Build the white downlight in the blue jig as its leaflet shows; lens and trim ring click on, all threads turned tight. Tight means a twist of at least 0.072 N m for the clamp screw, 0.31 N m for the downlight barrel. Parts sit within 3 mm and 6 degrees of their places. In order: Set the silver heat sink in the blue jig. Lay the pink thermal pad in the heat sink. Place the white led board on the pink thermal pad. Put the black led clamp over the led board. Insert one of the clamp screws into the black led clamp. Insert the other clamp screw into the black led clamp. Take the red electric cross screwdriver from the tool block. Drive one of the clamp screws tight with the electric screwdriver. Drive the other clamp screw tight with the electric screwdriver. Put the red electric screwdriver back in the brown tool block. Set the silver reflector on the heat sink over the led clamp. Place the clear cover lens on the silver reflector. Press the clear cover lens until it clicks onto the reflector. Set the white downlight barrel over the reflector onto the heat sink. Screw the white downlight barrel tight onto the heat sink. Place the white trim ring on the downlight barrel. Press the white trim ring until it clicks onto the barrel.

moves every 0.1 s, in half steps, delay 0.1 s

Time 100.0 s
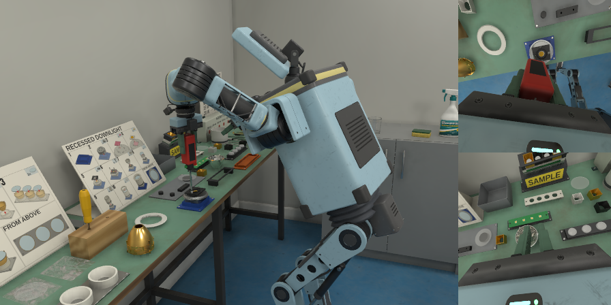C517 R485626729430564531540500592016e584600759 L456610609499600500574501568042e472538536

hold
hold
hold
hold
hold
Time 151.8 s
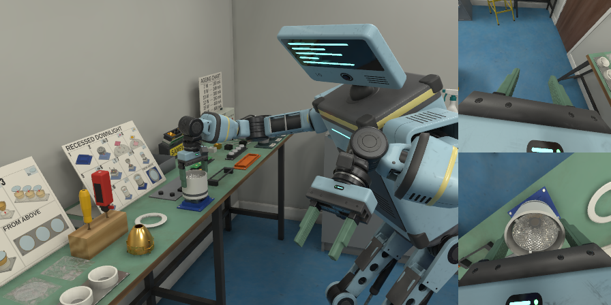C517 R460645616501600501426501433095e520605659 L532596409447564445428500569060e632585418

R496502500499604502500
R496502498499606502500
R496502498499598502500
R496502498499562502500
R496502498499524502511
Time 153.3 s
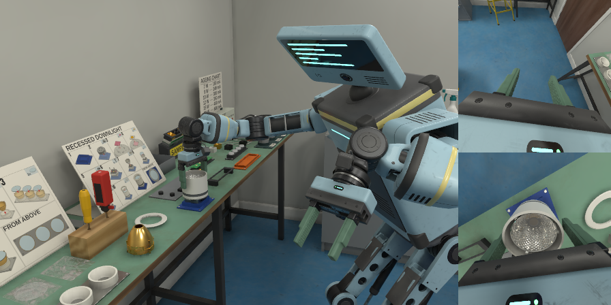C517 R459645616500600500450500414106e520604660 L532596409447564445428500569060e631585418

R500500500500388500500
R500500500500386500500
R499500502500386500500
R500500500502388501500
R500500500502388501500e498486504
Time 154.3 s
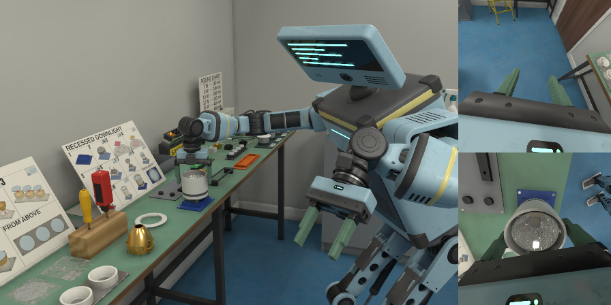C517 R459645616500600500600500499106e520600661 L532596409447564445428500569060e631585418

R500500500500388500500
R499500502502388501500
R500500500502388501500
R500498500500386500500
R500500500500388500500e500490504
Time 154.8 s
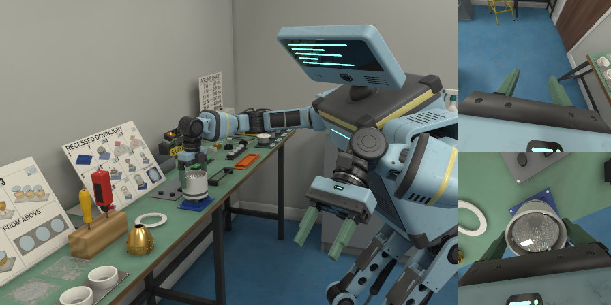C517 R459645616500600500551500586106e520598662 L532596409447564445428500569060e631585418

R500500500500388500500
R500500500500388500500
R500500500500394500500
R500500500500434500500
R500500500500476500500
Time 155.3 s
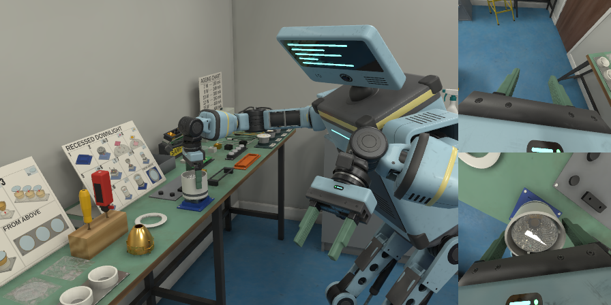C517 R459645616500600500457500590106e520596662 L532596409447564445428500569060e631585418

hold
hold
R500500500500500500480
R500500500500508500500
R500500500500548500500e500496500
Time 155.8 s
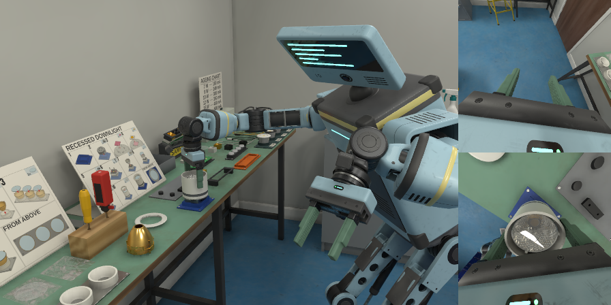C517 R459645616500600500453500588095e520596662 L532596409447564445428500569060e631585418

R500500500500590500500
R500500500500608500500
R501500498500612500500
R501500498500614500500
R500500496498612499500e502502501
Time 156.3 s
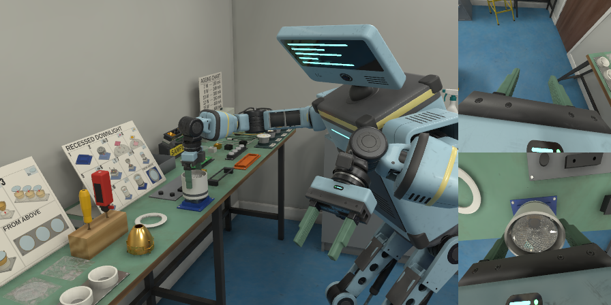C517 R459645616500600501535499593095e520597662 L532596409447564445428500569060e631585418

R500500496497612501500
R500500496497612501500
R500500496497614501500
R498500495497614501500
R498500495497612501500e501504498
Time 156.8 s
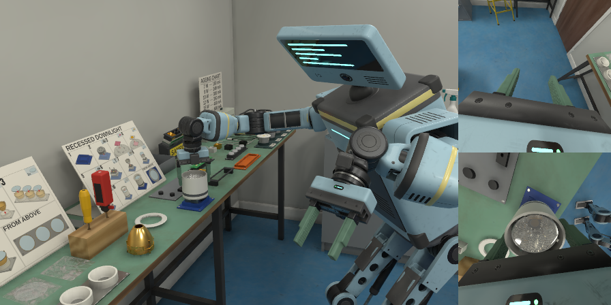C517 R459645617501600501599499516095e520599662 L532596410447564445428500569060e631585418

R498500495497612501500
R496500494497612501500
R496500494497614503500
R495502496498612504500
R495502496498612504500e500506500
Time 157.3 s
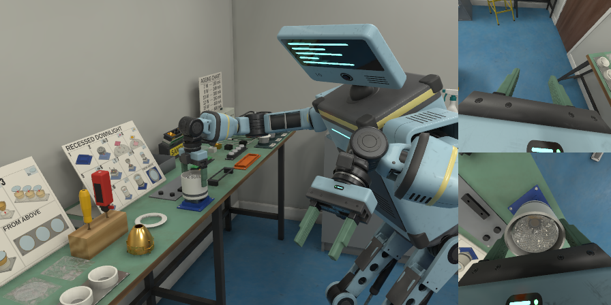C517 R460645616501600501564500423095e520601661 L532596409447564445428500569060e632585418

R495502496499612502500
R494502498499612502500
R494502498498614504500
R494502498498614504500
R494502500498612504500e502504501
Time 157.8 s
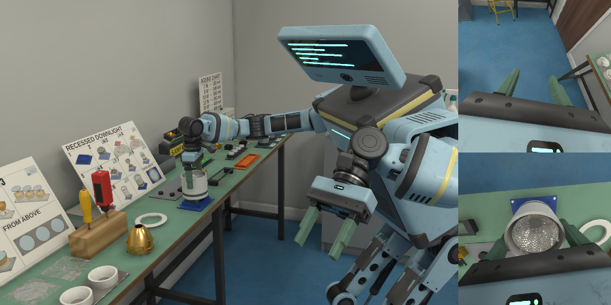C517 R460645616501600501466501406095e520604660 L532596409447564445428500569060e631585418

R496500500498612504500
R496500500498614504500
R496500500499614502500
R496500500499614502500
R496500500499606502500
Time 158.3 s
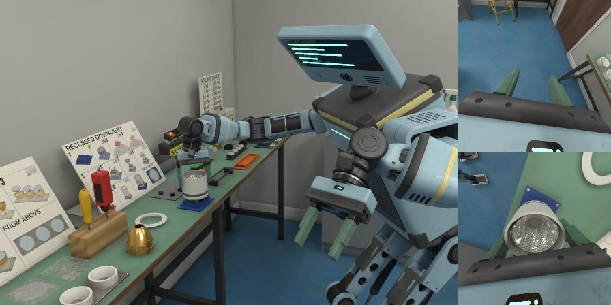C517 R459645616501600501402501482095e520606659 L532596409447564445428500569060e631585418

R497500501498566504500
R497500501498526504511
hold
R498500499500492500500e500492504
R500500500500452500500
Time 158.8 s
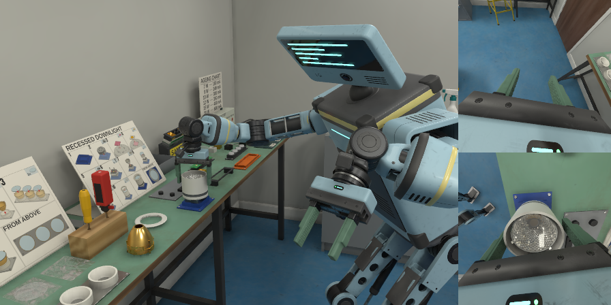C517 R459645616500600500403500522106e521608658 L532596409447564445428500569060e631585418

R500500500500410500500
R500500500500390500500
R500500500500388500500
R500500500500388500500e498486506
R500500500500388500500
